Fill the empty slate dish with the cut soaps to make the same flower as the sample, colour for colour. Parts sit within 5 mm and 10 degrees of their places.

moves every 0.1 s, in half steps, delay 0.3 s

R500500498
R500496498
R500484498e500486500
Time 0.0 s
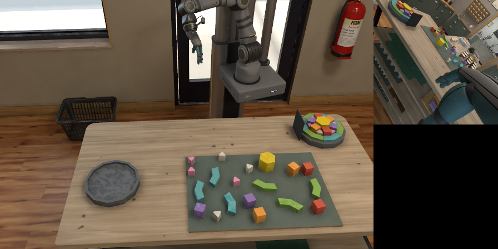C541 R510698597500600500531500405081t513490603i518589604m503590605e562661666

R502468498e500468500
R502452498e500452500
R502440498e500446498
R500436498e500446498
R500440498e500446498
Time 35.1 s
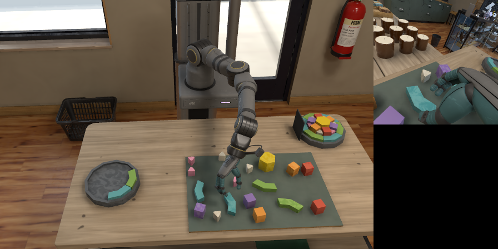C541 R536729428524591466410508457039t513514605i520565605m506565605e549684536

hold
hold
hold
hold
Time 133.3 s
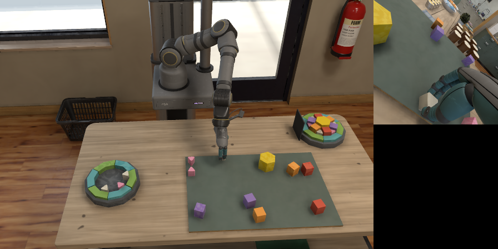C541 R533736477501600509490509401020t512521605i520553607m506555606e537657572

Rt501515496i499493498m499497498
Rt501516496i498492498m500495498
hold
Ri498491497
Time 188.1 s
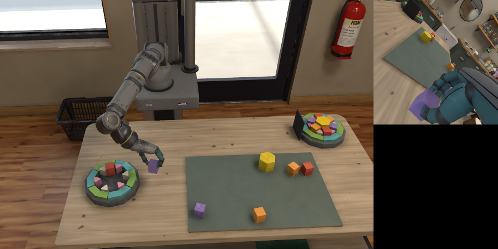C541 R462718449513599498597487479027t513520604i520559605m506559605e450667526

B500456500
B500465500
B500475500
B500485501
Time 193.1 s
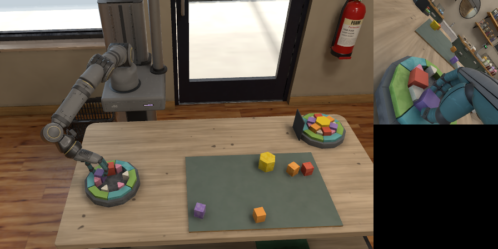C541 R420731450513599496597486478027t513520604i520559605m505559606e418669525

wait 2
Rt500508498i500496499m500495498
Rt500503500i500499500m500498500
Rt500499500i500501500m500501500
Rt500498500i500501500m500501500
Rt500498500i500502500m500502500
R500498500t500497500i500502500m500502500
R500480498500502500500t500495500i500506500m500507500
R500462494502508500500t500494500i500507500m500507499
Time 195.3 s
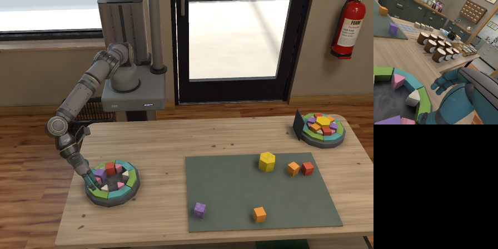C541 R420724434528596505538494408045t513511604i520568605m505568605e423666525

R498504464503584474500e548494506
R498504466501584474500e550500507
R498504466497584474500e550502507
R500504464493584476500e554512505
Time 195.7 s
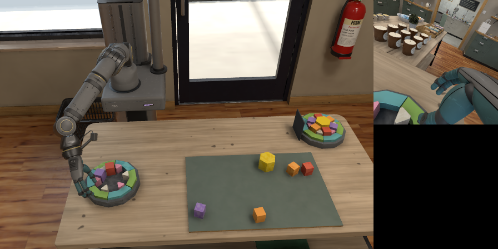C541 R420724428541591494490498401045t513511604i520568605m505568605e428663527

R502504462491584476500e560526503
R502506460487584477500e566546499
R502506456485584477500e566574495
R502504452483580481500e558602493
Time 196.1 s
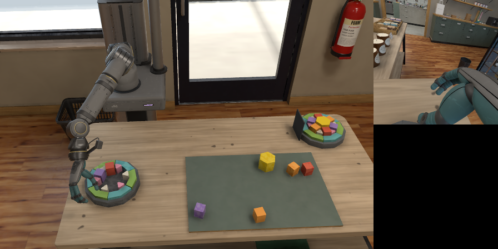C541 R420725421546584471444502417045t513511604i520568605m505568605e436664528

R506502452483568485500
R510504458485554489500
R509506472490534496500
R503504486494518498500
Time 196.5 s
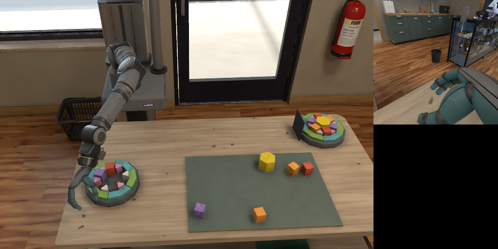C541 R419725411534574442411507456045t513511604i520568605m505568605e448679526

hold
R498500500
hold
hold
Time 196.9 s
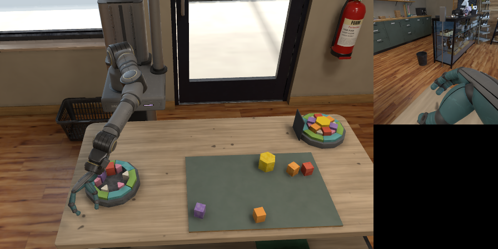C541 R420726408527571435405507469045t513511604i520568605m505568605e447686525

B500502500
B500507500
B500515500
B500523500
B500531500
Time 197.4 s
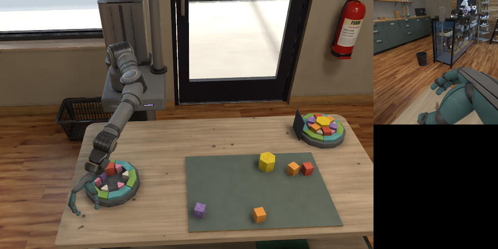C541 R420726408527570434405507469045t513511604i520568605m505568605e447687525

B500539499
B500546499
B500553500
B500559500
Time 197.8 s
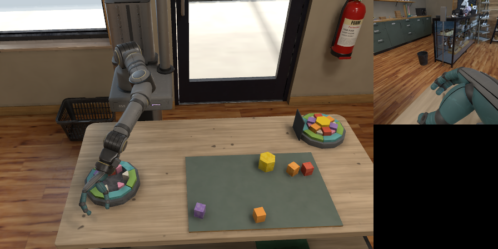C541 R433726408527570434405507469045t513511604i520568605m505568605e460687526

B500564500
B500568499
B500571499
B500574499
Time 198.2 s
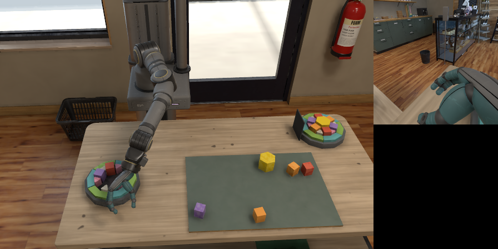C541 R456726409527570434405507469045t513511604i520568605m505568605e483687527

B500575500
B501576500
B501576500
B500575499
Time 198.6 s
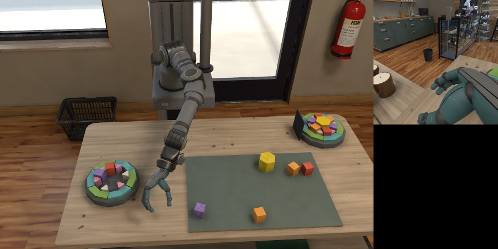C541 R486726411526570434405507470045t513511604i520568605m505568605e513687529

B500573499
R498498502 B500569500
B500565500
B500561499
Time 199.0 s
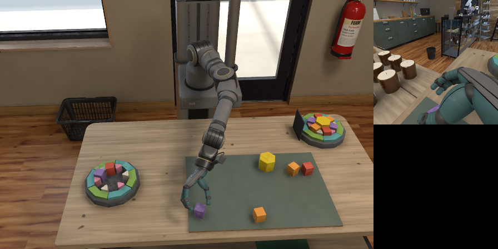C541 R512726412526570434405507470045t513511604i520568605m505568605e536687529

B500556499
B500549500
B500542500
B500535500
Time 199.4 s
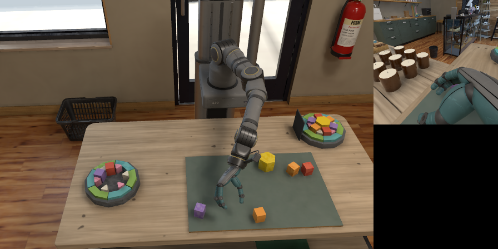C541 R538726413526570434405507470045t513511604i520568605m505568605e563687531

B500528500
B500519500
B500511500
hold
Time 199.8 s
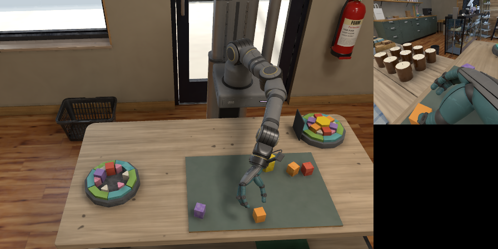C541 R556726414526570434405507470045t513511604i520568605m505568605e584687532

hold
hold
R494508492
R489518483
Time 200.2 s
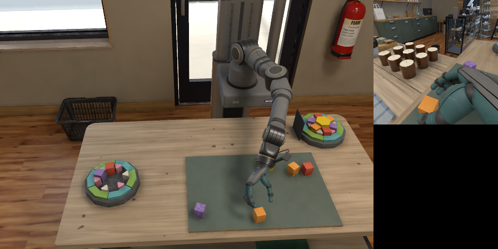C541 R559726414526570434405507470045t513511604i520568605m505568605e587687532

R487534481
R491546488
R496546494
R498538498
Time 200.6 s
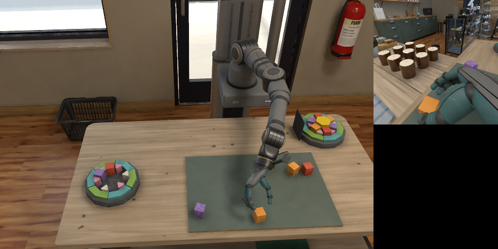C541 R558728412526571434405507470045t513511604i520568605m505568605e582689530

R498522500
hold
hold
hold
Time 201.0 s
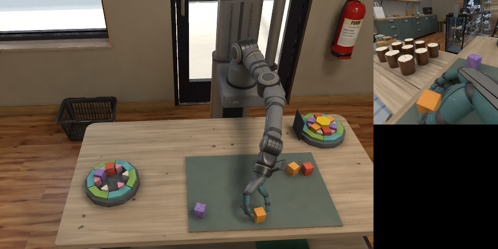C541 R557735411526570434405507470045t513511604i520568605m505568605e579693530

Rt500503500i500497500m500497500
Rt500505500i500495500m500495500
Rt500505500
Rt500505500i500495500m500495500
Rt500504500i500495500m500495500
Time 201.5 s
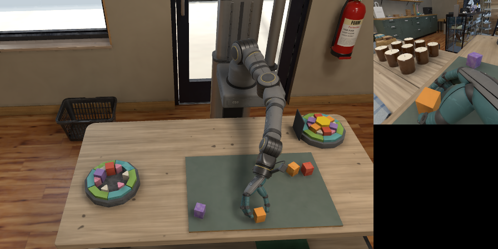C541 R557736412526570434405507470041t513513604i520566605m505566605e579693530

Rt500504500i500495500m500495500
Rt500504500i500495500m500495500
Rt500499500i500498500m500495500
Rt500502500m500499500
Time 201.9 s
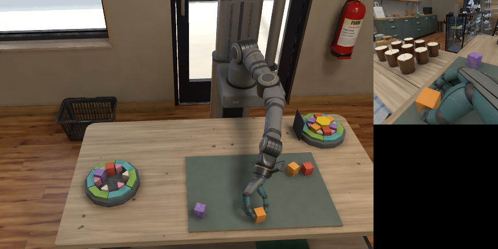C541 R557736412526570434405507470031t513517604i520561605m505561605e579693530

Rt501507498i499498499m500498499
Rt501514497i499495499m500497498
Rt501514497m500496498
Ri499493499m500494498
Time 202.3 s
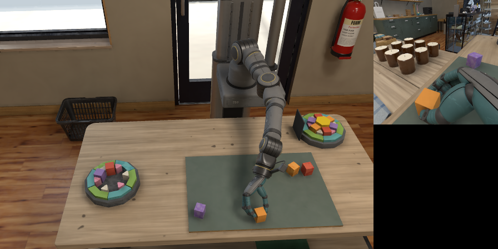C541 R557736412526570434405507470030t513517605i520559605m505558606e579693530

hold
hold
R494480502500498498500
R486462505498494498500
R459454518498482500500
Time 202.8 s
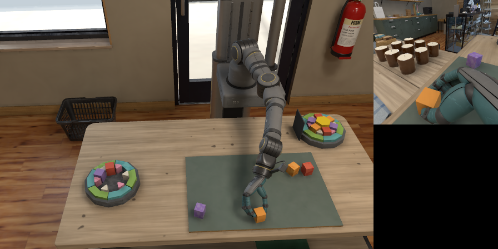C541 R557736412526570434405507470027t513519604i520559605m505559605e579693530

R434466535500468500500e490388508
R422482547502458502500e442364507
R426494549502450502500e391370509
R436496545502446504500e365404514
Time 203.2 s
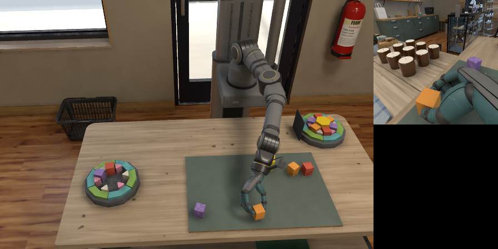C541 R554730413530570435407507464027t513519604i520558605m505559605e581684530

R434494543500440504500e361442518
R418494548498432502500e365484516
R404496554496426502500
R401502556496432500500
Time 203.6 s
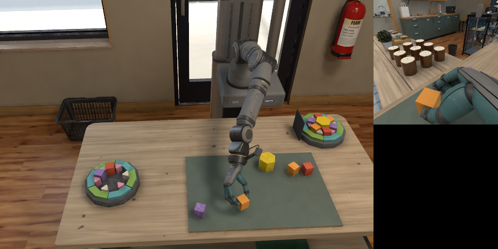C541 R543729420544571445417507444027t513519604i520558606m505559605e568668531

R416508550498446500500
R438516539500464500500
R461520526500480500500
hold
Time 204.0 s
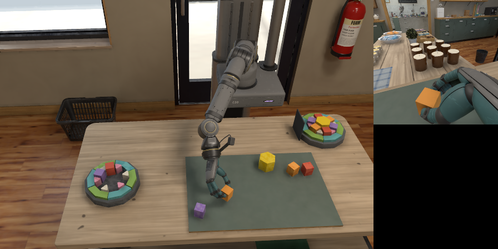C541 R529729429561571464445505417027t513519604i520558606m505559605e547668534

hold
R500502502
hold
hold
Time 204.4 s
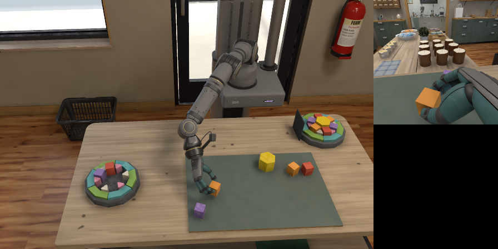C541 R521731434566571474459505409027t513519604i520558606m505559605e539675535

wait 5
R502500500
R502502502500500496500
R502504502498498494500
R500508502
R500512502
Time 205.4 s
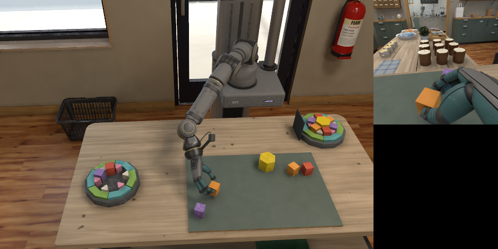C541 R521732435566571474459505409027t513519604i520558606m505559605e538675535

R500514502t500511497
R500514502
R500512500
R500508500
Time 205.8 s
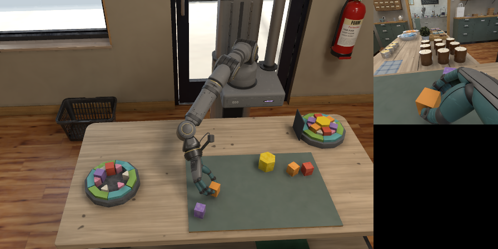C541 R521733435568569474460505409027t513519604i520558606m505559605e538676535

R500508500
hold
hold
Rt501511498i500494498
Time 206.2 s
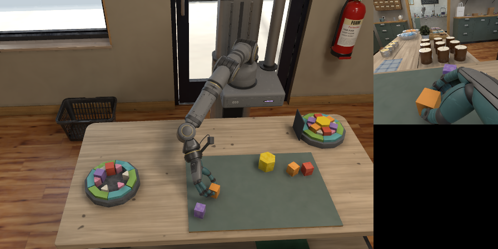C541 R521735435568569474460505409027t512519604i520558605m505559605e537677535

Rt500505499i500497499m500497499
Rt500499500i500501500m500501500
hold
Rt500498500i500502500m500502500
Rt500498500i500502500m500502500
R500496500t500497500i500504500m500504500
R500478500502502504500t500493500i500508500m500507500
R502460500505502512500t500495500
R504452500512502537500
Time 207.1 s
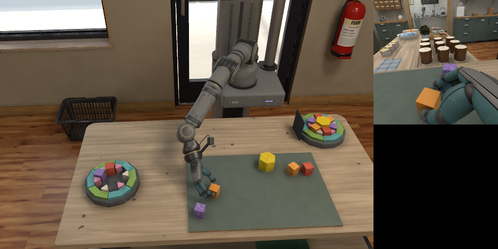C541 R521736435568569474460505409031t512517604i520560605m505561605e537678535

R508454500519502563500t501499500
R510460500524502581500
R510462502526502589500
R510466506524502587500
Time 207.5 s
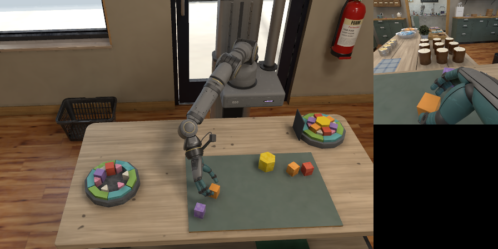C541 R521731435563574475459505409044t512512604i520568605m505567605e540673535

R508468508523502579500
R506476506516502555500
R502486504509502530500
hold
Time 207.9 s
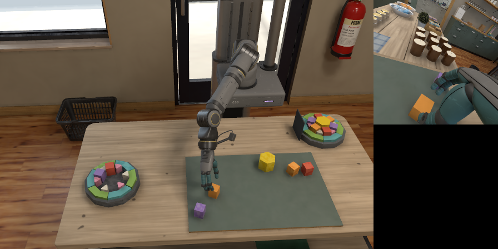C541 R522726436521597487457498410044t513511604i520568605m505568605e556663534

hold
hold
R504520492
R507540484
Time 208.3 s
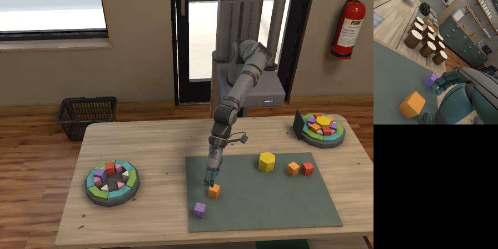C541 R521723437497600494457493410044t513511604i520568605m505568605e566663533

R507554484
R504554492
R500536498
hold
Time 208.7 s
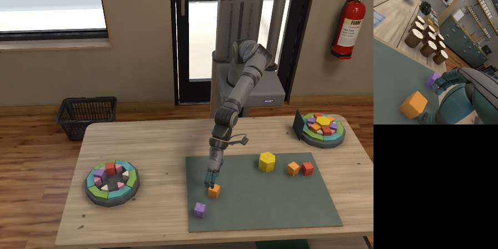C541 R522727436497600494457493410044t513511604i520568605m505568605e566667532

hold
hold
hold
R500500500t500505500i500495500m500495500
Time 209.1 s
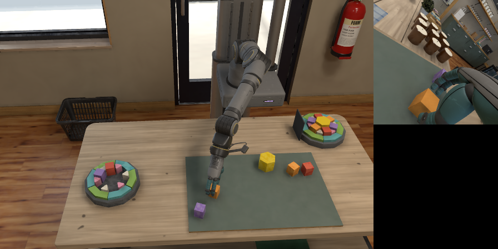C541 R522733435497600494457493410044t513511604i520568605m505568605e565669531

hold
R502500500t500505500i500495500m500495500
Rt500504500i500495500m500495500
Rt500503500i500495500m500495500
Rt500503500i500495500m500495500
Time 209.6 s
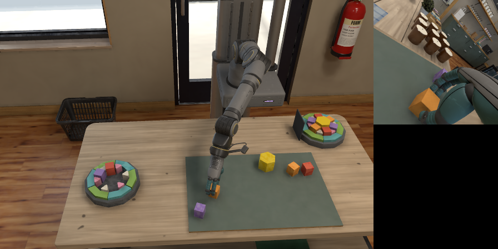C541 R522733435497600494457493410037t513515604i520564605m505564605e565669531

Rt500503500i500495500m500495500
Rt500499500i500495500m501500500
Rt500503500i499498500m500499500
Rt500508499i499497499m500497499
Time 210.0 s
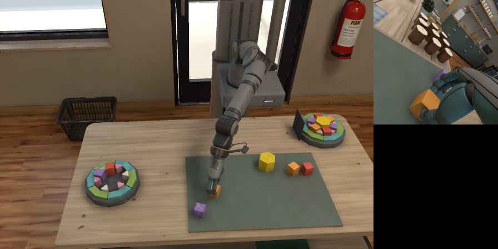C541 R523733435497600494457493410029t513517604i520559605m505559605e565669531

Rt501514497i499496498m499494498
Rm500495498
Rt501513498i499493499m500493498
Rt501512498
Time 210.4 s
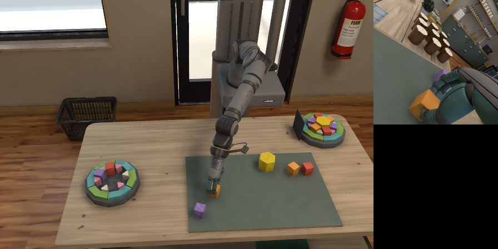C541 R523733435497600494457493410028t513518604i520558606m505558605e565669531

hold
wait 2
R498482502e508496502
R492464506500504500500
R467446515500512500500
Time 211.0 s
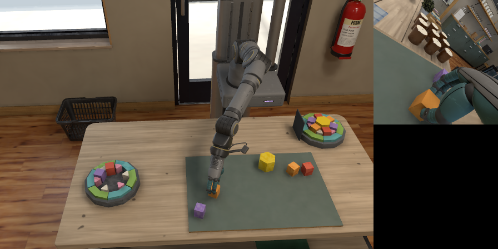C541 R523733435497600494457493410027t513518605i520557606m506557605e565669531

R441442527500522500500
R414446540500532500500
R402452548500538500500
R404462546502536500500
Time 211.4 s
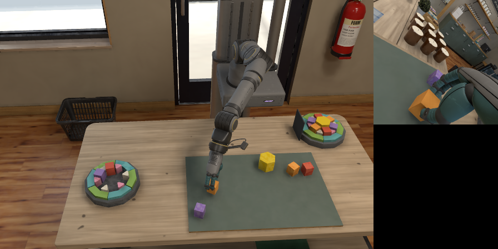C541 R520728436497600494454493411027t513518605i520557606m506557605e566667532

R416470540502530500500
R435478531502520500500
R455486522500512500500
R471490513500506502500
